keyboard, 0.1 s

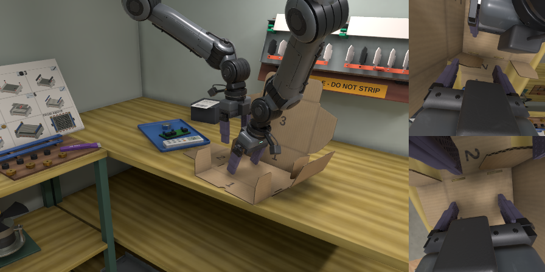R 119 493 1074, -25 93 28, 74 0 67, 94. L 99 429 1150, 3 100 0, -75 2 -66, 80. Base. Camera 512, 0 35 94, 100 0 0

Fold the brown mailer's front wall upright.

L> x1
